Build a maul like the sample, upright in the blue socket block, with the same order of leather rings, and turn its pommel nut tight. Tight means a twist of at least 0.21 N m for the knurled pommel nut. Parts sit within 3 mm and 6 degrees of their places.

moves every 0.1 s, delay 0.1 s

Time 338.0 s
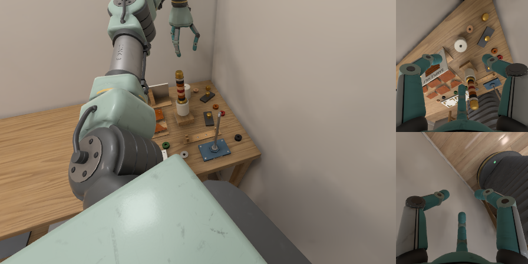C551 R596609151500600500438500579056t500464647i531518647m469518647e549567102 L483575428500600500597500523086t500551647i544475647m456474646e456533365 E552551

L496558499
L497558499
L497557499
L497551498500500500500
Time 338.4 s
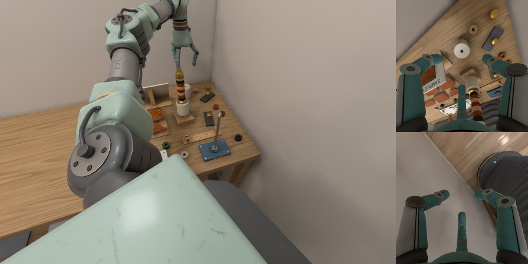C551 R596609151500600500438500579056t500464647i531518647m469518647e549567102 L482594428500600500597500523086t500551647i544475647m456474646e451543365 E552551

L497545498
L498534499
L499524499
L500512499
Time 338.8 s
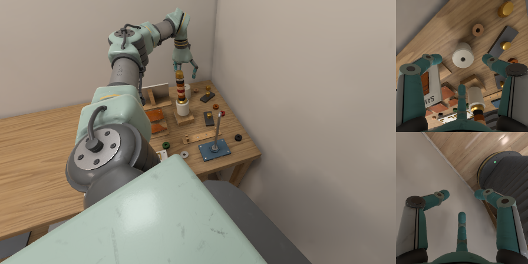C551 R596609151500600500438500579056t500464647i531518647m469518647e549567102 L481609428500600500597500523086t500551647i544475647m456474646e449549365 E552551

hold
hold
L499499499
hold
hold
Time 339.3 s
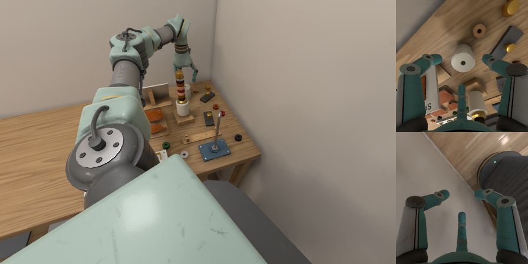C551 R596609151500600500438500579056t500464647i531518647m469518647e549567102 L481611428500600500597500523086t500551647i544475647m456474646e449550365 E552551

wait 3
L501502498t500495500i496503500m504503500
L502508498
L502516498t500495500i496502500m504503500
L501522499t500495500i496502500m504502500
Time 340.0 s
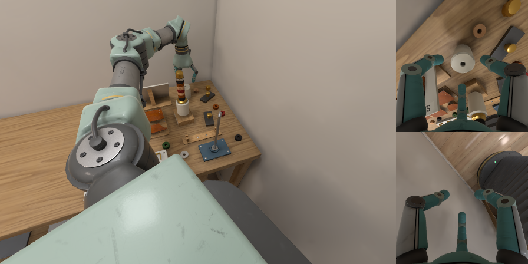C551 R596609151500600500438500579056t500464647i531518647m469518647e549567102 L482614428500600500597500523077t500546647i540477647m460477646e450551366 E552551

L500521499t500495500i496502500m504502500
L500516499t500495500i496502500m504502500
L500508499t500495500i496502500m504502500
Lt500495500i496502500m504502500
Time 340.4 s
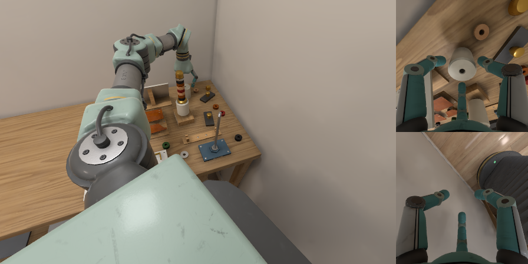C551 R596609151500600500438500579056t500464647i531518647m469518647e549567102 L482620428500600500597500523067t500541647i536479647m464479646e450554366 E552551

Lt500495500i496503500m504502500
Lt500495500i496503500m504502500
Lt500495500i496503500m504503500
Lt500498500i495502500m504503500
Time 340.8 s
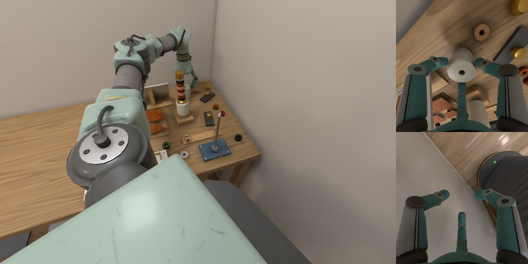C551 R596609151500600500438500579056t500464647i531518647m469518647e549567102 L482620428500600500597500523057t500535647i532482647m468481646e450554366 E552551

Lt500501500i495502500m504503500
Lt500495499i494503499m505503499
Lt500486495i484509494m516509494
Lt500477492i475514489m525514489
Lt500477491i473516487m527515487
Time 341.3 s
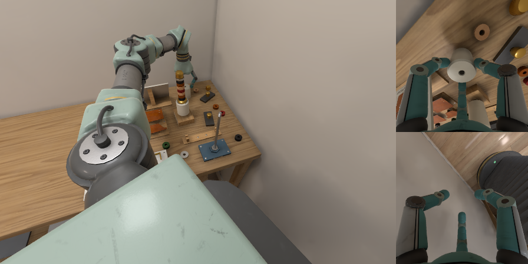C551 R596609151500600500438500579056t500464647i531518647m469518647e549567102 L482620428500600500597500523052t500533646i529483646m470483646e450554366 E552551

hold
hold
Lm526516488
hold
L499497499
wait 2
L503485495
